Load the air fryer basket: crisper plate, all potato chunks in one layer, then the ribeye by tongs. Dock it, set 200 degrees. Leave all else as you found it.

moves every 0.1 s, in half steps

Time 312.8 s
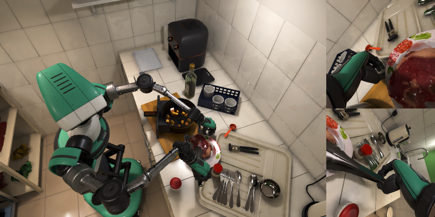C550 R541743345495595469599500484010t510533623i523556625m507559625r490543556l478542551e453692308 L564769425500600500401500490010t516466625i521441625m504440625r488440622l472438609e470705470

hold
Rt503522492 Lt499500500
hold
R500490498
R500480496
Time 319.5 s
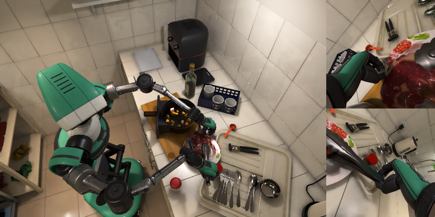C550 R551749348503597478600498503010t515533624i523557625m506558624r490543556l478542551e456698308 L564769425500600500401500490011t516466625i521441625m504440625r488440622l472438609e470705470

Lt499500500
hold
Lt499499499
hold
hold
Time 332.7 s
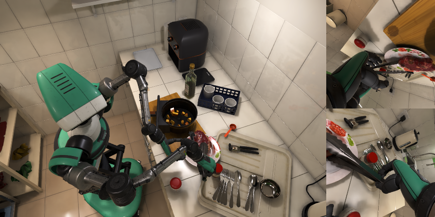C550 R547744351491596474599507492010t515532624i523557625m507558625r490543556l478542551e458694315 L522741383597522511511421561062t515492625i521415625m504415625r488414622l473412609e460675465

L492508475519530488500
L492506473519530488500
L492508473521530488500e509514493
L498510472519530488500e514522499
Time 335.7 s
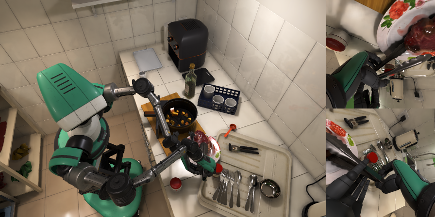C550 R547744351491596474599508492010t515532624i523557625m506558624r490543556l478542551e458694315 L549751368598510483516409538052t515487625i521419626m504420625r488420622l473418609e470696452

L498502500498500500500t500496500i500499500m500505500r500505500l500504500
L500502498496500500500t500496500i500499500m500505500r500505500l500504500
L500502498t500496500m500499500r500505500l500504500
L500504498496500500500t500492499i500505500m500502500r500502500
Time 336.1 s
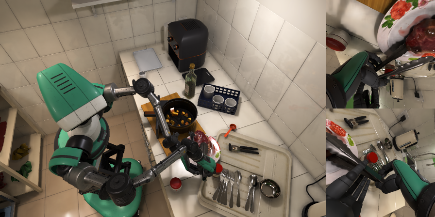C550 R547744351491596474599508492010t515532624i523557625m506558624r490543556l478542551e458694315 L549752367598510482516410540049t515485625i521418625m504423626r488425622l473423609e470697453

L498504498496500500500t501483497i500509499m500504499r500502500
L498504498496500500500t502476495i499512499m500506499r500503499
L498504498m500505498r500504499
L498504498498500502500t501479495i500511498m500509498r500504499l500503500
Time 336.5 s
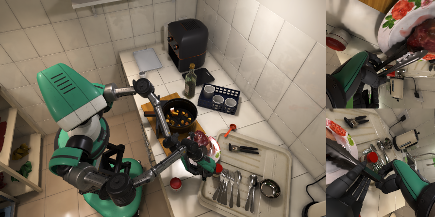C550 R547745351491596474599508492011t515531624i523558625m506558624r490543556l478542551e458694315 L549752367598510482516411542035t516477624i520426625m504427625r488427621l473424609e470698453

Lt500481495i500511498m501510498r500504499l500505500
Li500511498r500504500l500505500
Rt502525490m500492496 Lt499483495i500510498m500508498r500503500l500504500
Lt498482495r500503500l500503500
Lt498481495r500503499
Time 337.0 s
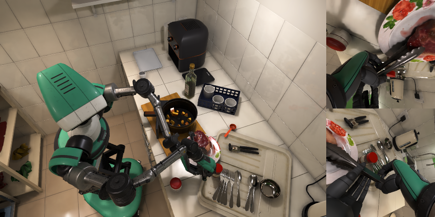C550 R547744351491596474599507492012t515531624i523558625m506558624r490543556l478542551e458694315 L549753367598510482517411543030t517475624i521429624m503430625r487431621l473431609e470698453

Lm501507499
hold
hold
R500492498508500499500 L500488502508500497500
R500484496516500497500 L500476504516502497500e493474489
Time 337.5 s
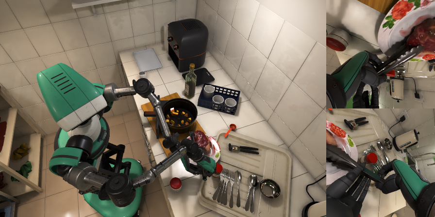C550 R547743351491597477599507492012t515531624i523558625m507558623r490543556l478542551e458694315 L549752367598510482517410539029t517473624i521429625m504430625r487431621l473431609e470698453

R498474494522500496500m499493498 L500460504524502496500t497482494i500510498e490462481
R495468492526502496500 L500448504528500496500t496484495i500512498m500508497r501503500
R498454496532500495500 L501432508530498496500
R500446500532498497500i497485494m500492496 L501422512532498495500t495488496i500513497m500509497
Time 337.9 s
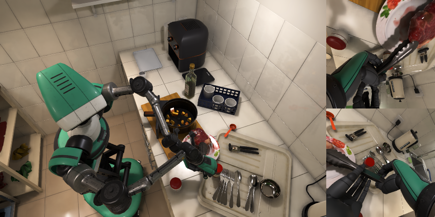C550 R547735351495600497600505494012t515532624i524559625m506558624r490543556l478542551e454694308 L549741368598511484515403521025t517470623i521428625m504431625r488432621l473431609e468690448

R502428504530498498500 L503402516532498493500r500504499
R501414510528498498500 L501390516530498496500t497487496i500513497m501510497r500502500l500503500e476452482
R495402514522498496500t502517495i499489496m500496499e492472505 L495388516522496498500t499487497i500509498e475452488
R489398519514498499500t502516495 L490390521512496497500r500501500e476454502
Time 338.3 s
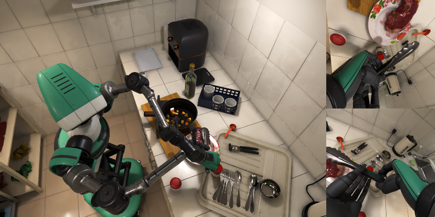C550 R547717354497599514600504496012t515532624i523559625m507558624r490543556l478542551e452691307 L549718372599512488512401503018t514468623i521434624m504435624r488434621l472434609e463681446

R483400533508496499500 L480400532506496498500t500485496m500507498l500502500e478456522
R476414550t502519494i498487495m499494498 L474414548504496500500t500484495i500509498m500508498r500502500l500502500e477458540
R468442571500496500500t502521492i498486494m499493497 L465442569500496500500e477460566
R459472588498494500500t503524491i497485494m499492496 L457472586498494500500t500484495i499510498m500509498l500502500
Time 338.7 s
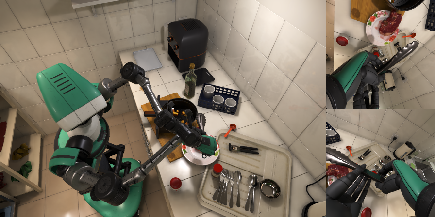C550 R541702365496599517600504499011t515532624i524559625m507558624r490543556l478542551e452684312 L542702384599511491511401501018t514468623i521434624m504435625r488435621l472436609e458671454

R454488598496494500500 L454492596498494500500
R454496598496494500500 L452500598498494500500
R454498598498494500500t503523491e505480534 L454500596496494500500e463490595
R454498596498494502500 L454502596496494500500t501483494i500510497m501509496r500502499e457494594
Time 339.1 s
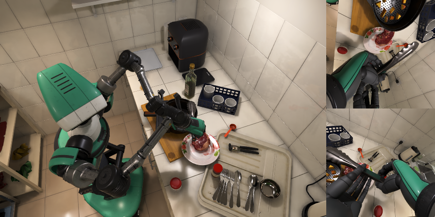C550 R531701386496599514600504503011t515533624i522559625m507558624r490543556l478542551e453680318 L532702404599511494511401503018t514468623i521435625m504436626r488435621l472437609e452668475

R454502596496494502500 L452506596494494500500e457506594
R457512594492494501500 L455518592490492501500e459518592
R472542574482496501500 L470552571482494501500e472536580
R486568549474498502500 L484584545474496502500e487550567
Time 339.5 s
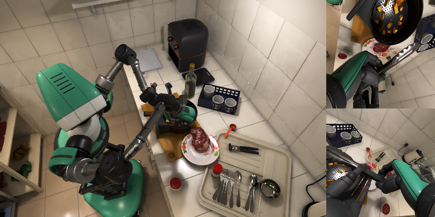C550 R524706403495600504600505506011t515533624i522559625m507558624r490543556l478542551e455677329 L524709421599510497511401513018t514468623i521435625m504436625r488436621l472437609e444671494

R496570526470498502500 L496590520468498503500e498552550
R499552510470498500500 L500572502468500503500e501544536
R498532500470500500500 L497550492468500501500
R496520496470500500500 L495538488470500500500
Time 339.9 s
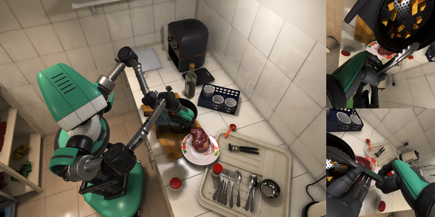C550 R524717405494598482600507504011t516533624i522559625m507558624r490543556l478542551e457677339 L524723421599510495511407535018t514468623i521435625m504436625r488436621l472437609e444681503

R498510500470500500500t501519494i499486495m499494498 L497528490470500500500
R500508502470500500500t501515495i499488495m500496498 L499522492470500502500
R500504506470498500500 L500518494470500502500
R500502506472498500500 L499516492472500500500t502483495m500508497l500501500
